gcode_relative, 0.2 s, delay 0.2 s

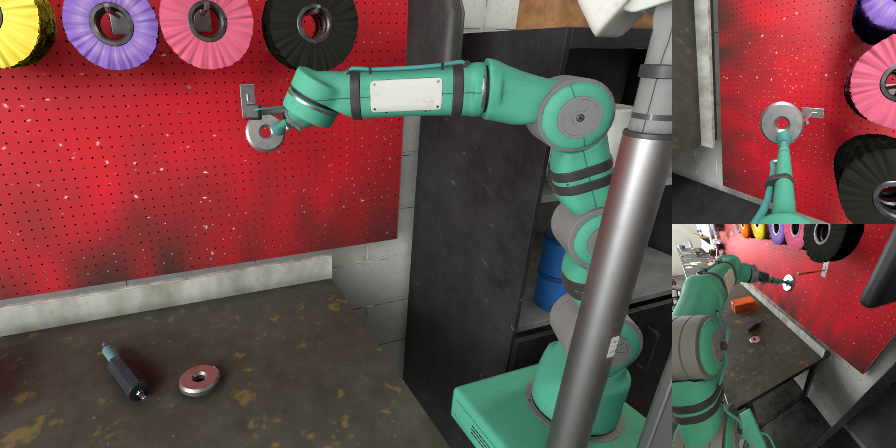R 576 448 538, 95 1 -31, 30 21 93, 0. Camera -399 651 703, 88 -31 -38, -33 -94 0

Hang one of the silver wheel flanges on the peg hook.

G91 G1 X12.8 Y-1.5 Z19.2 A-0.1 B-1.0 C0.1 S0.0
